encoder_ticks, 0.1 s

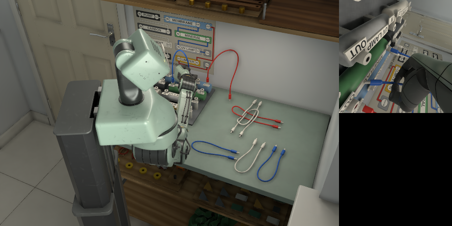R joints -77 36 75 18 -38 -96, 251 825 140, 60 72 -34, -77 64 0, 0, tips 23 46 129, 25 64 130, 8 54 76, -13 52 67. Torso joints 565. Base. Camera 136 -785 1249, -1 76 -65, 100 -3 -4
1169,2454,2902,2257,1611,960,0,23,46,129,25,64,130,8,54,76,-13,52,67,565,0,0,2048

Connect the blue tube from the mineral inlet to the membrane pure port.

1169,2454,2902,2257,1611,960,0,24,56,122,27,57,124,8,53,82,-13,50,72,565,0,0,2048
